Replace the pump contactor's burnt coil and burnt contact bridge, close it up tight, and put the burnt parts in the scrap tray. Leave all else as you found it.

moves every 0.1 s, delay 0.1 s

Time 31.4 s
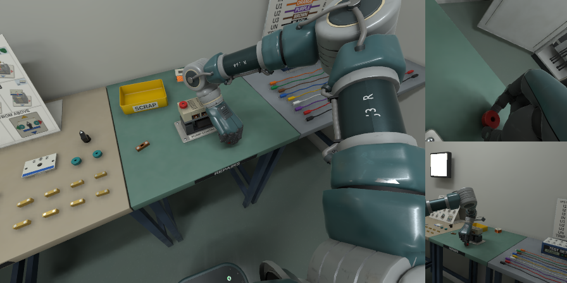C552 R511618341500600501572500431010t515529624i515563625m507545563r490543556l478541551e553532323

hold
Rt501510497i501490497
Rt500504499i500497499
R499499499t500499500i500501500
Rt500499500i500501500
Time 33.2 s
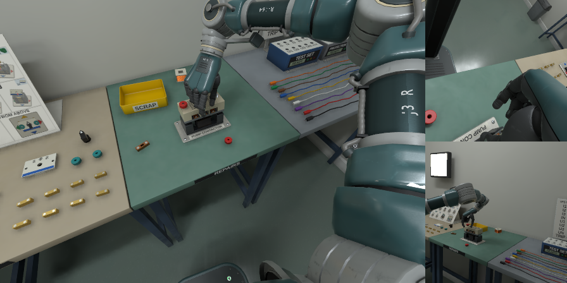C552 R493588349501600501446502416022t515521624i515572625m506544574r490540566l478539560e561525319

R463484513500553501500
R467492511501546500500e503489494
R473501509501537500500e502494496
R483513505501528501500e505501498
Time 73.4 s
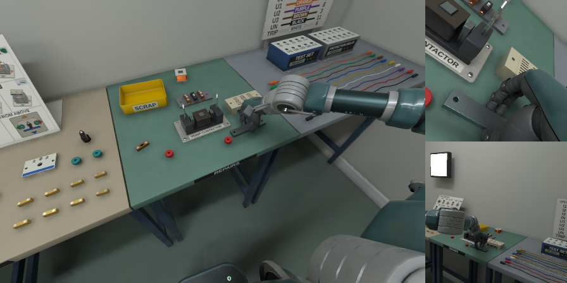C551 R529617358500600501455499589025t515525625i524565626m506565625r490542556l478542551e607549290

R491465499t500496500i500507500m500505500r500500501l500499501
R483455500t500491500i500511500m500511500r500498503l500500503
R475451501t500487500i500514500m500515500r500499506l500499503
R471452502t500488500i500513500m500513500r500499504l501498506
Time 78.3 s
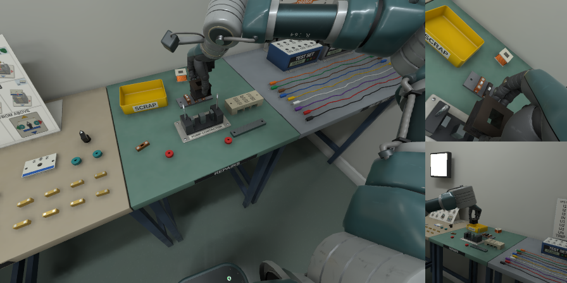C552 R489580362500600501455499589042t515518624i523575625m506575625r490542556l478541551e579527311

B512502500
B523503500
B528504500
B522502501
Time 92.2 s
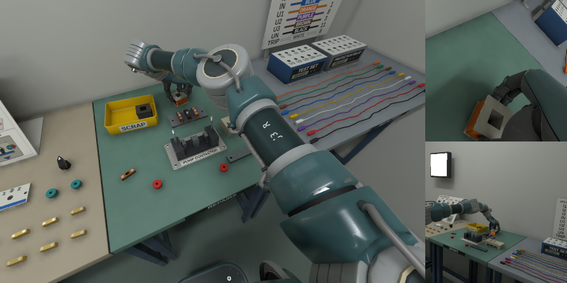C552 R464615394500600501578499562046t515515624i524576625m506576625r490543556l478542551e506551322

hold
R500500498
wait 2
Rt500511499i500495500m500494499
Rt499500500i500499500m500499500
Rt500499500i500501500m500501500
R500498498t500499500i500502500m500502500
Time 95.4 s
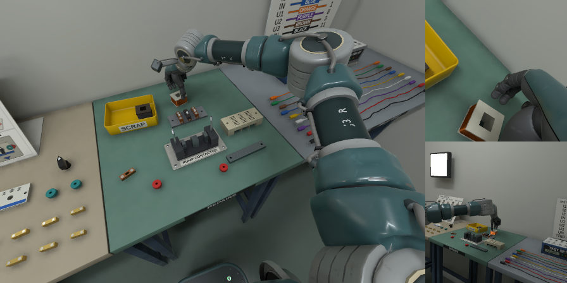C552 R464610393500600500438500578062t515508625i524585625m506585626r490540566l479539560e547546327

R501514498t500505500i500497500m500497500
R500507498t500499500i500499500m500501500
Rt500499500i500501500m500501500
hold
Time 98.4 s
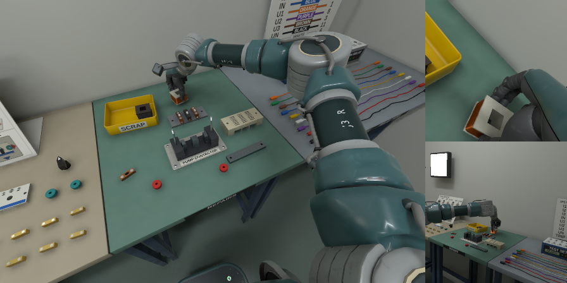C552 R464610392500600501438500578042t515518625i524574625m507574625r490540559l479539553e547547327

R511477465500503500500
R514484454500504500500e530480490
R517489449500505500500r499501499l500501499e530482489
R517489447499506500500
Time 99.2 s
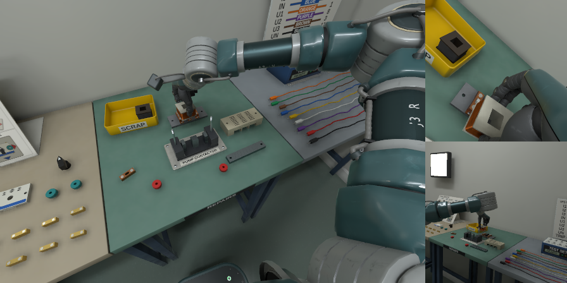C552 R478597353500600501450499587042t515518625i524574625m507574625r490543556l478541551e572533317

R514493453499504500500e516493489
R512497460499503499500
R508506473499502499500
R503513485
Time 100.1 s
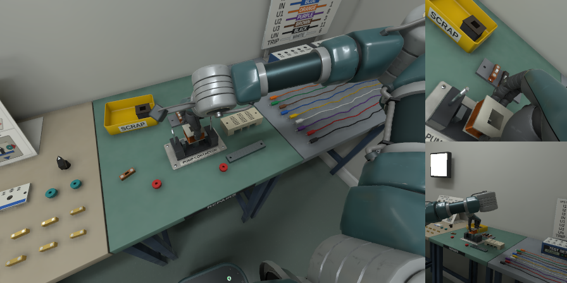C552 R484599336500600501455499589042t515518625i524574625m507574625r490543556l478541551e577533315

R499501500499501499500
R498504500
R498504500499500499500
R499504499
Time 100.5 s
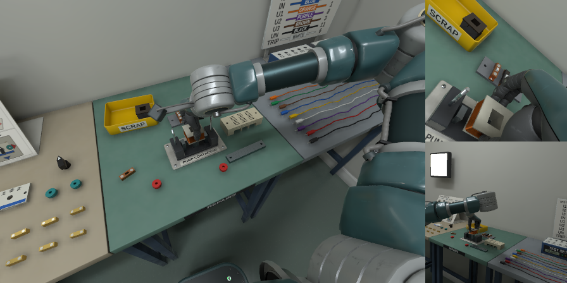C552 R483601336501600499455501590042t515518625i524574625m507574625r490543556l478541551e576533315

R500503498
R500503498
R499503499
R499503499
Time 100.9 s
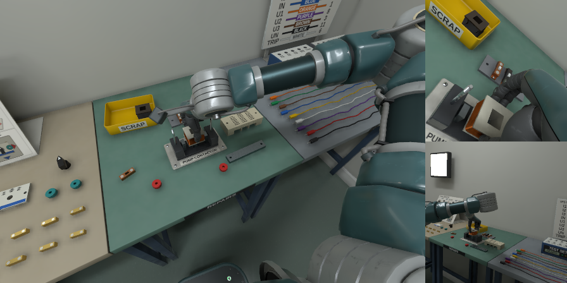C552 R483603336501600499455501589042t515518625i524574625m507574625r490543556l478541551e576534316

R499502499
hold
hold
R500508498
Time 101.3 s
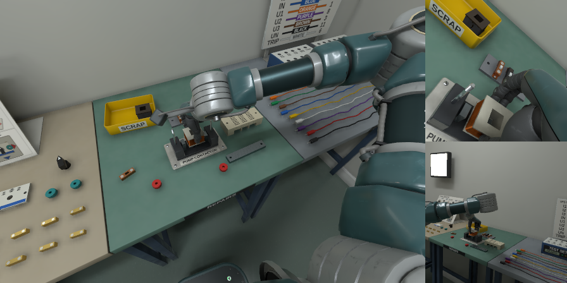C552 R483603336501600499455501589042t515518625i524574625m507574625r490543556l478541551e576534316

R500516498
R499518499
R499514499
R499507499
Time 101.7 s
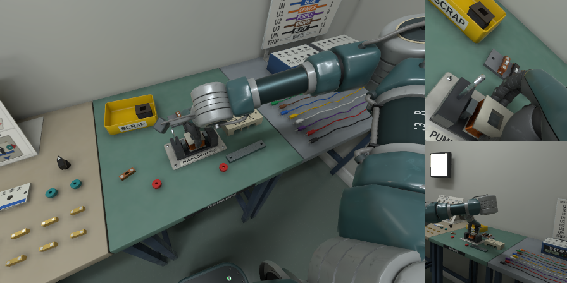C552 R483610336501600499455502589042t515517625i524574625m507574625r490543556l478541551e575537317

hold
hold
Rt500516497i500493499m499493499
R500500499t500506500i500498500m500498500
Rt500499500i500501500m500501500
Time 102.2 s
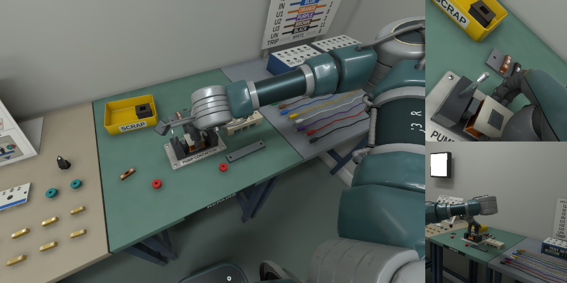C551 R483611336501600499455501589042t515517625i524574625m506574625r490543556l478541551e575538318

R500498499t500499500i500501500
R500490498t500499500i500502500m500502500
R500479498t500498500i500502500m500502500e503487495
R504464497t500495500i500506500m500506500r500499501l500499501
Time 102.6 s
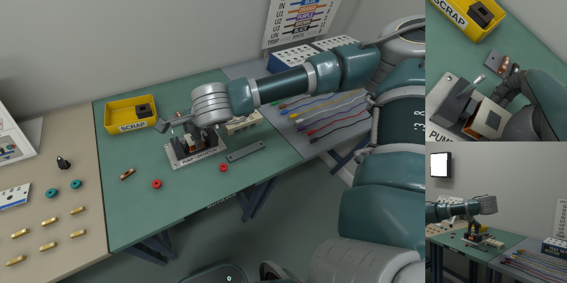C552 R483608336501600499455501589047t515515625i524576625m507576625r490543556l478541551e575538317

R510454497i500506500m500506500r500499502l501498503
R521453496r500498506l501498505
R530458495r500499504
R536470493501499500500
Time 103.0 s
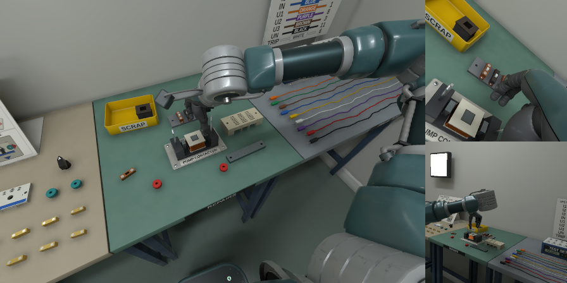C551 R490590336501600499455501589057t515510625i524582625m507582625r490541560l479539555e582531311

R538483493i500501500r500500502l500500502
R540504493500499500500
R540522494r500500502l500500502
R537536494500499500500r500500502
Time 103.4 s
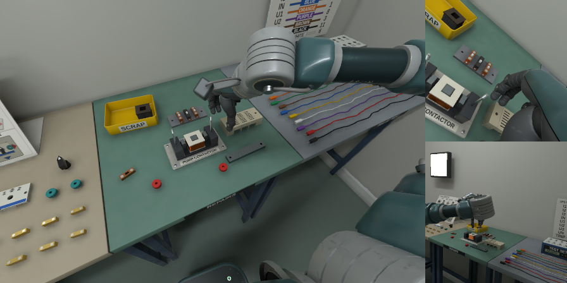C551 R509588333500600500454500589058t515510625i524583625m507583625r490541563l478539558e602539295

R534541494t500501500r500500502l501500502
R530543494r500500502
R526542495501500500500
R517535497r500499501
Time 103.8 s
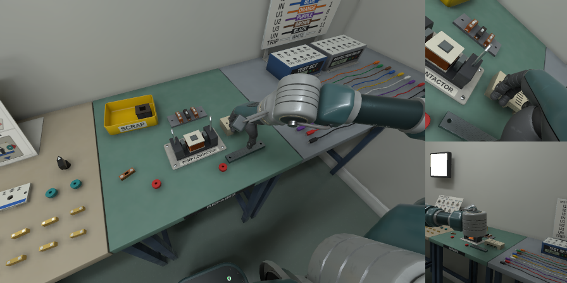C551 R521604332500600500453500588057t515510625i524583625m507583625r490541565l479539560e610550285

R508526498
R502515499
hold
hold
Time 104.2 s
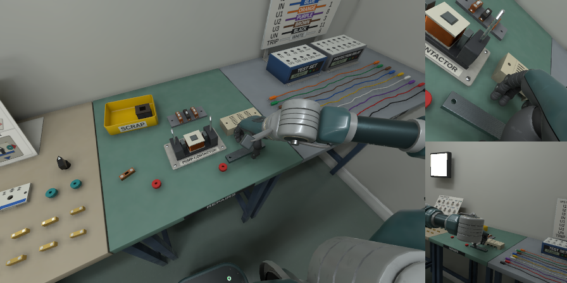C551 R524614332500600501453499588057t515511625i524583625m507583625r490540566l479539560e613554280

hold
R499505499500499500500t500505500i500495500m500495500
R499511498t500509500
R500512498t500504500i500495500m500495500
R500509499t500504499i500495500m500495500
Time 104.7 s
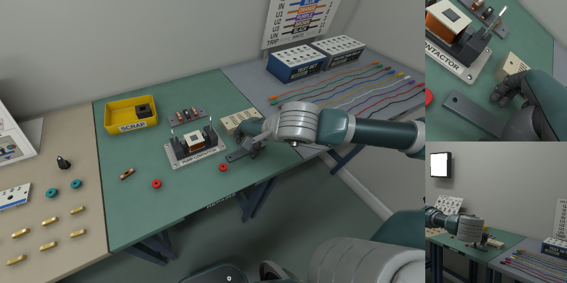C551 R524616332500600501453499588049t515515625i524579625m507579625r490540566l479539560e613554280

R499505499t500501499i500499500m500499500
Rt500506499i499498500m500498499r500500499l500500499
Rt500501500i500498500m500499500r500501500l500501500
Rt500503500m500498500
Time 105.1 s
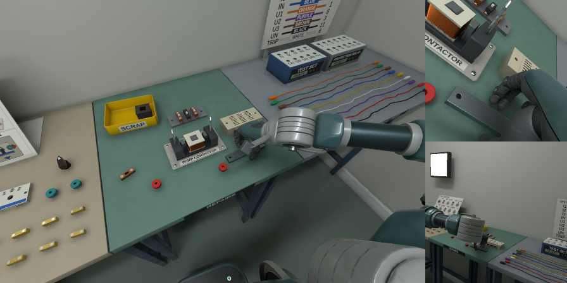C551 R524618332500600501452499588042t515519624i524576625m507575625r490540566l479539560e613554281

Rt501510498i500493499m500494499r500500498l500500498
Rt501519496i499490498m499490497r500500497l500500497
R499500500t501520495i499489498m499489497r500500497
Rt501515496i499492498m500491498r500500497l501501498
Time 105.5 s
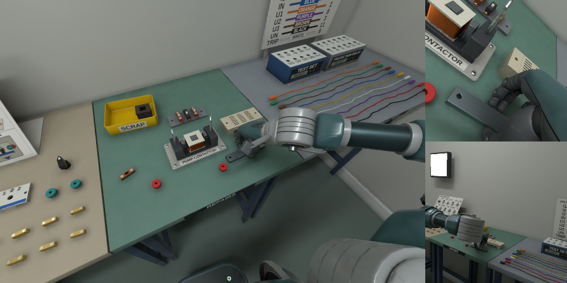C551 R524618331500600501452499588024t516529622i523569624m506569624r490540564l479539558e613554281

Rt501514496i499491498r500500497l501501498
Rt501515495m500491498r500500497l501501498
Rt501516495i499491498r500500497l500500498
Rt501517495m499491497l500500498
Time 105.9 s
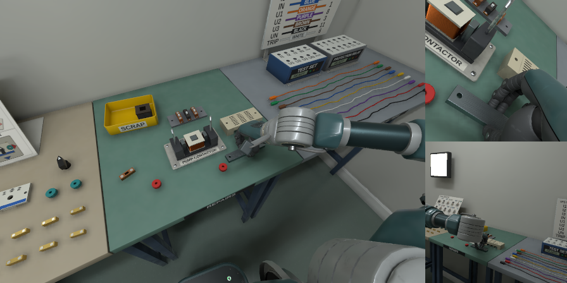C551 R524618332500600501452499588021t516531623i523567624m507567624r490541560l479541555e613554281

Rr500501497l500500498
hold
Rm500491497l500501498
hold
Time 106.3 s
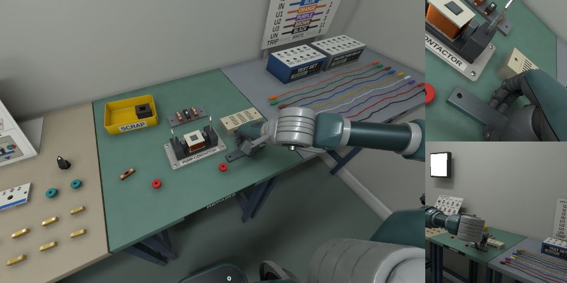C551 R524618332500600501452499588021t516531623i523567624m506566624r490541557l479541552e613554281

Rr499501499
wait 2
R499491499
R498481499
R491468500
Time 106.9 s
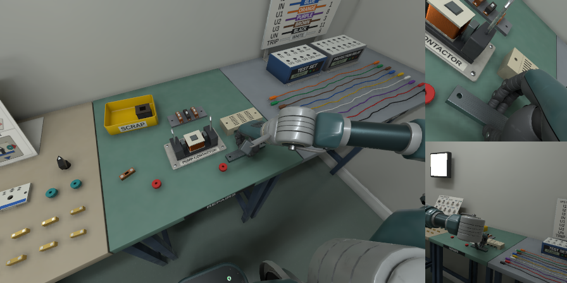C551 R524617332500600500453500588021t516531623i523567624m506566624r490542556l478542551e613554281

R482458500500501500500
R471456502
R463459504e476472535
R458462504500501500500e469467538
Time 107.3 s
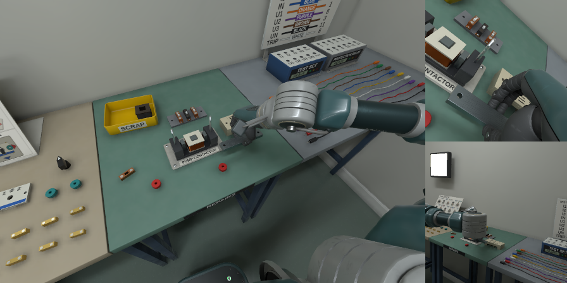C551 R516600333500600501454499589021t516531623i523567624m506566624r490542556l478542551e606546291

R457463504e465467535
R454468504501501500500e461470534
R453473504501501500500e458472531
R456482503e460477526
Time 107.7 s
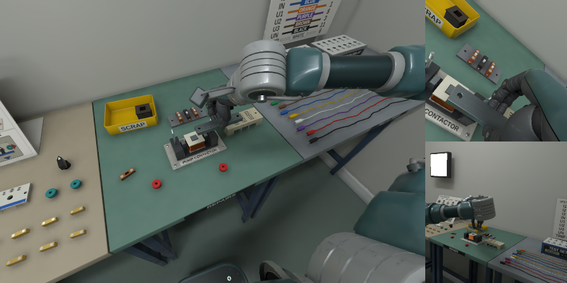C552 R500588334500600501455499589021t516531623i523567624m506566624r490542556l478542551e594536303

R463490503e467484519
R476501502
R488510500
R496510499
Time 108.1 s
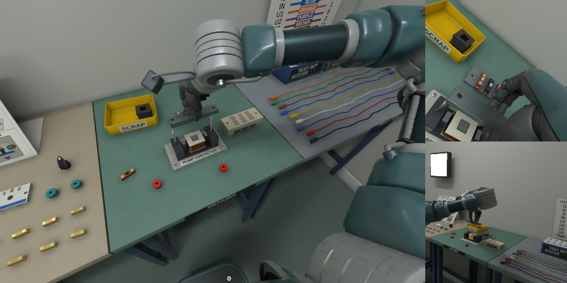C552 R484585336500600501455499589021t516531623i523567624m506566624r490542556l478542551e579529312

hold
hold
hold
R499499498
R499502497502499499500
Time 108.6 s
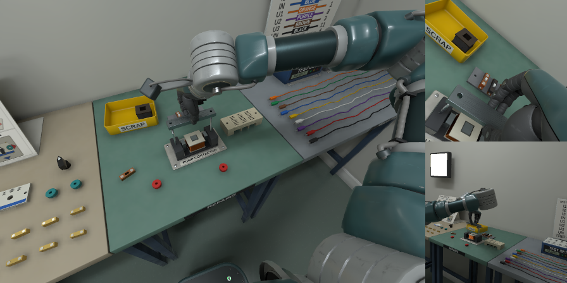C552 R484587336500600501455499589021t516531623i523567624m506566624r490542556l478542551e579529313

R499504497
R499504497502499499500
R499503498
R500503499
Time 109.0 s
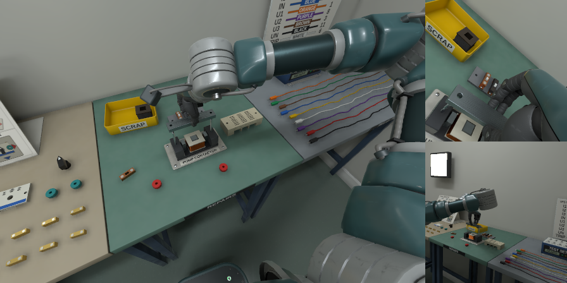C552 R484589335501600503454498589021t516531623i523567624m506566624r490542556l478542551e578530313

R500503499
R500503499
R499502499
hold
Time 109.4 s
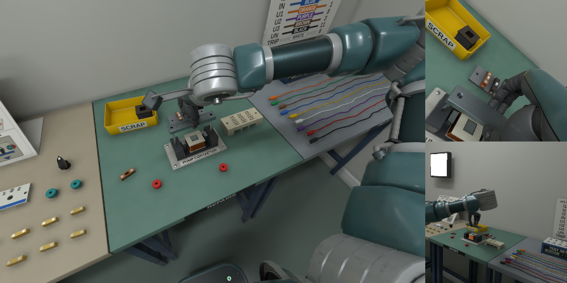C552 R484590335501600503454497589021t516531623i523567624m506566624r490542556l478542551e578531313

hold
R499509498
R499520498
R500527499
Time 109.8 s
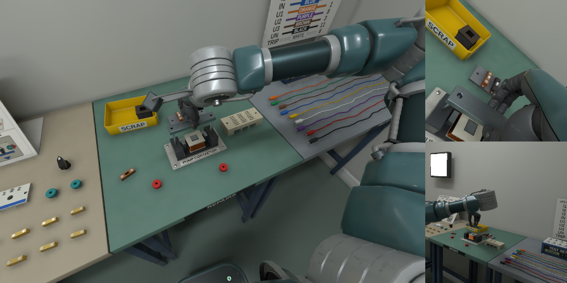C551 R483593335501600503454498589021t516531623i523567624m506566624r490542556l478542551e577533315

R500527499
R500523498
R499516498500500500500
R499507499
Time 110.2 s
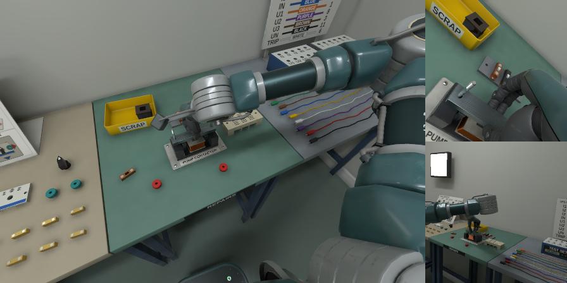C552 R484603335501600503454498589021t516530623i523567624m506566624r490542556l478542551e577537316

R499502499
hold
hold
Rt501513496i500494499m500492497r500501500
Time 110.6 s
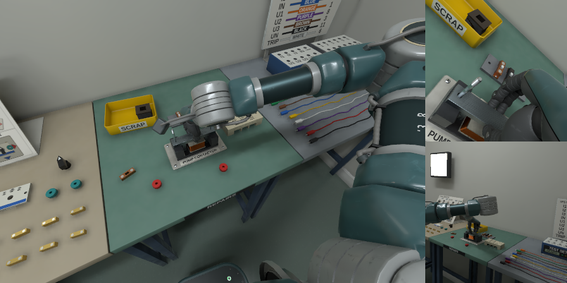C551 R483605336501600503454498589021t516531623i523567624m506566624r490542556l478542551e576538317

Rt500505499i500498500m500497499
Rt500499500i500501500m500501500r500499500
R499498499t500499500m500501500r500499500
R499491500t500498500i500502500m500502500e500494498
R498484504t500498500i500502500m500502500e500490497
R496483513500500500500t500493500i500506500m500505500r500500501l500499501
R493486525t500487501i500512501m500511501r500498503l501497503
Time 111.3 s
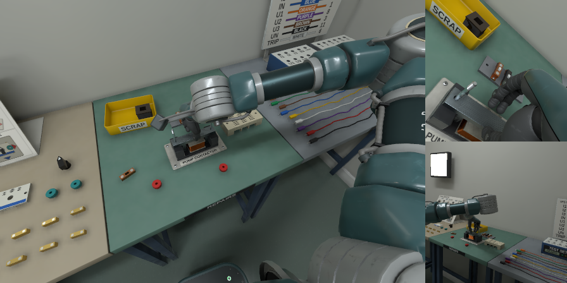C551 R483602336501600503454498589026t516528623i523569625m506569625r490542556l478542551e576536316

R489493537499501500500t500482501i500516501m500516501r500499506l500498505
R487500544499501501500t500482500i500517500m500516500
R487506546t500488500i500510500r500500503l500500502
R488510545500501501500i500504500m500505500r500500502l501500502e482505509
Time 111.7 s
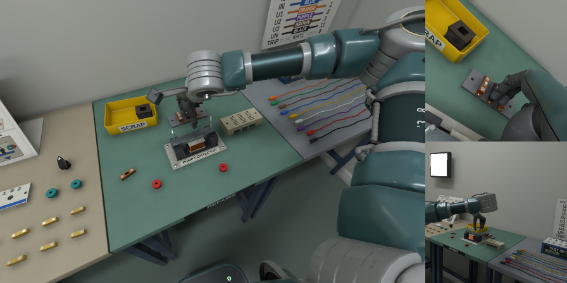C552 R479600353501600501455499589066t515507624i523589626m507588625r490540562l478539556e571536319

R489513541r500500502
R490516534r500500502l501500502
R494518521r500500502l500500502
R497518509r500500502
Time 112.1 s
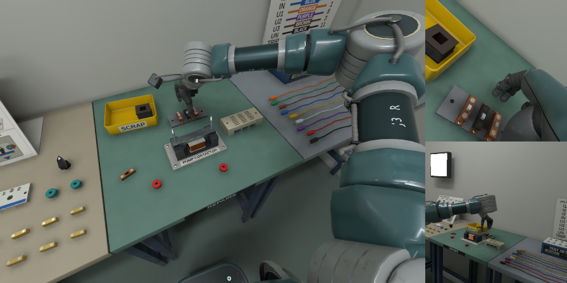C552 R474606370500600501455499589072t515503624i523591626m507591625r490540564l479539558e563539322

R499511502500500500500l500500501
hold
hold
R499500498
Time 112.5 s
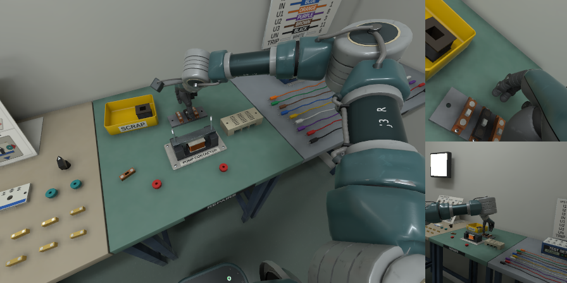C552 R474610371500600501455500589072t515503624i523591626m507591625r490540566l478539559e563541323

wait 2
R500510498t500501500i500502500
R500520498t500507501i500499500m500497500r500500499
R500523498t500501500i500499500m500498500r500500501
R500517499t499500500i500501500m500499500r500500501
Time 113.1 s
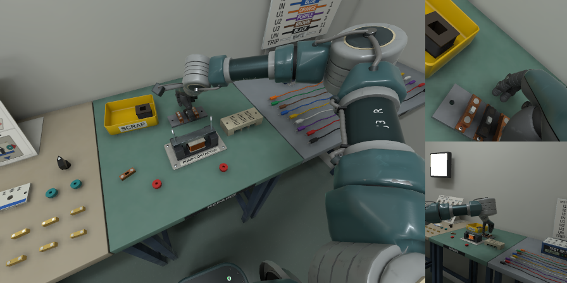C552 R474615371500600500455500589068t516507625i523591626m507589625r490540566l478539559e562544323

R500509498t500508499i500497500m500496499r500500499l500500499
Rt500499500i500499500m499500500r500500499l501500500
Ri500498500m500501500
R499501499t500494500r500500501l500500501
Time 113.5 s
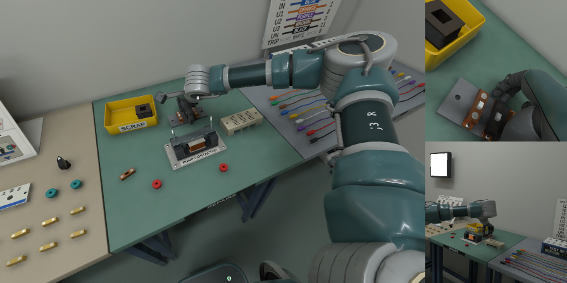C552 R474618371500600501455499589065t515508624i523590626m506587625r490540565l479539559e562545324

Rt500502500m500497501
R499501500t500504500i500497500m500495501
R499502500t500505500m500495500
Rt500504500i500497500m500495500
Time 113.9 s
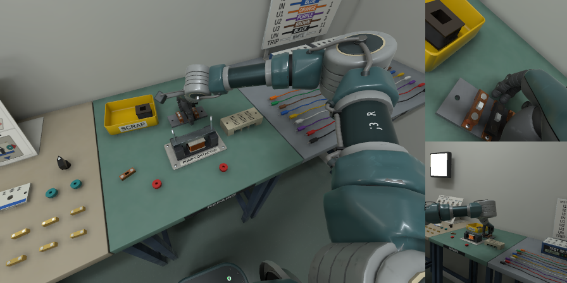C552 R474618371500600501455499589065t515508625i523588626m506586626r490540566l478539560e562545324

Rt500504500i500497500m500495500
Rt500504500i500497500m500495500
Rt500504500i500497500m500495500
Rt500499500i500496500m500499500
hold
Ri500496500
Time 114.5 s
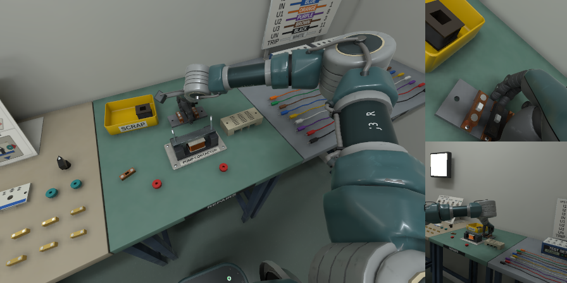C552 R474618372500600501455499589057t515509624i524583626m506581625r490540566l478539560e562546324

Ri500496500m500501500
Ri500496500
Ri500495500
hold
R500502498i500499500
Rt500510499i500496499m500495499r500500499l501500499
Rt501520498i499491499m500491498r500500497l501500497
Rt502527496i499486498m500488497
R500500499r500500497l501500497
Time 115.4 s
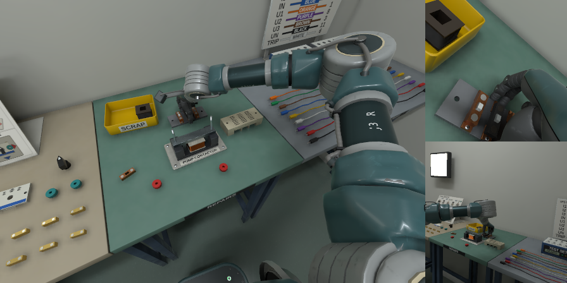C551 R474618371500600501455499589053t515512624i524580625m506580625r490540564l479539558e562546324

R500494499t502527495i499485498m500486497r500500497l501500497
R500484498r500500497
R501469492r500500497l500500498
R502459484m499487497r500500497l500500498
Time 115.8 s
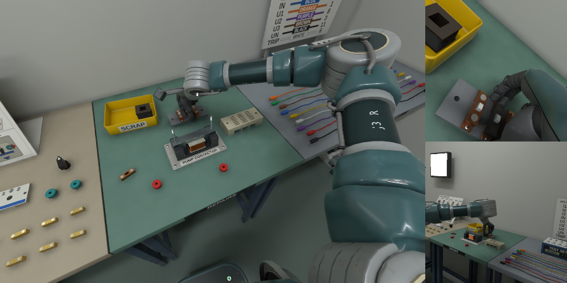C552 R474615371500600500455500590052t515512624i524579625m507580625r490540561l479539555e562544323

R505458473
R508461465r500501498l500501498e517479489
R510463461e519480487
R510464460e519483487
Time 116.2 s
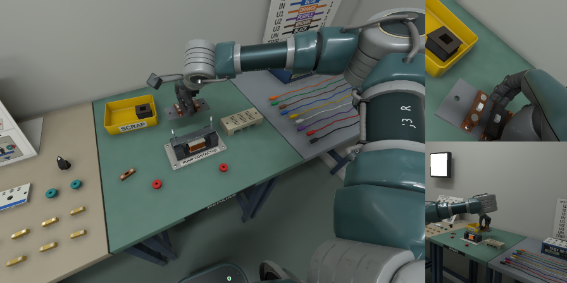C552 R478596358500600501455499589052t515512624i524579625m506580625r491541558l479540552e570534318

R510466459r499501499l500501499e517485487
R509468459e516485487
R508477462e513489489
R507488468r500501499l500501500e510494492
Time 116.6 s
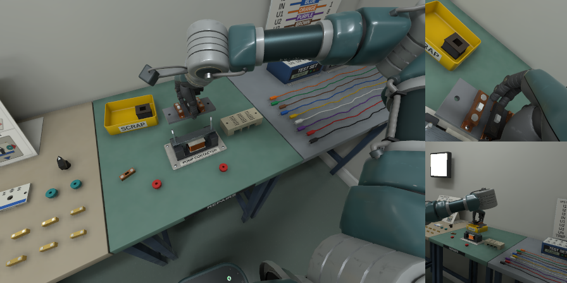C551 R482584342500600501455499590052t515512624i524579625m506580625r490541557l478541551e577528313

R504502479e507500496
R502511489e502505500
R500510496e502505501
Re502502500
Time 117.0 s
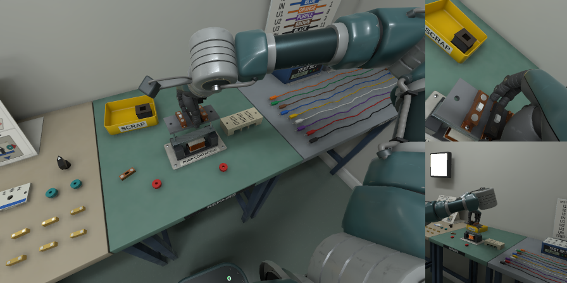C552 R484587336500600501455499590052t515512624i524579625m506580625r490542556l478542551e578529313

R499499498
hold
hold
hold
R499500499501500500500
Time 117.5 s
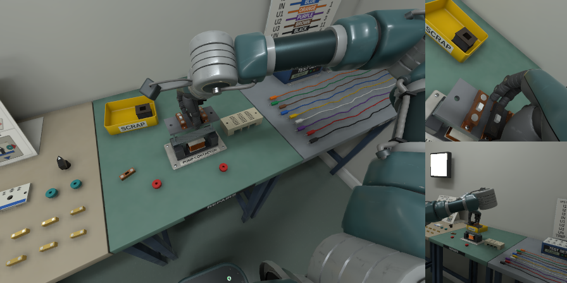C552 R484587336500600501455499589052t515512624i524579625m506580625r490542556l478542551e578529313

R498502499502500498500
R498503499503500498500
R498503499
R500504498
